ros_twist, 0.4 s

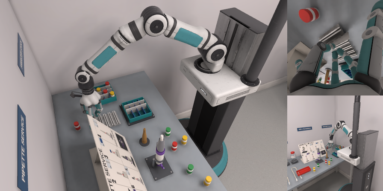R 696 -76 75, 0 16 -99, -100 -1 0, 10, tips 0 -13 146, 110 -36 132, 7 10 146, -8 10 146, -111 -36 131. Base. Camera 730 696 947, -27 -65 -71, -92 39 0

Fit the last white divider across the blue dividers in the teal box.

twist: {linear: {x: 0.003, y: -0.001, z: -0.048}, angular: {x: 0.00, y: 0.00, z: 0.00}}
gripper: {position: 0.006}
thumb: {thumb_x: 0.000, thumb_y: 0.007, thumb_z: -0.001}
index: {index_x: 0.000, index_y: 0.000, index_z: 0.000}
middle: {middle_x: -0.002, middle_y: -0.005, middle_z: 0.000}
ring: {ring_x: 0.004, ring_y: -0.006, ring_z: 0.000}
little: {little_x: 0.000, little_y: 0.000, little_z: 0.000}
cmd_vel: {linear: {x: 0.000, y: 0.000}, angular: {z: 0.000}}
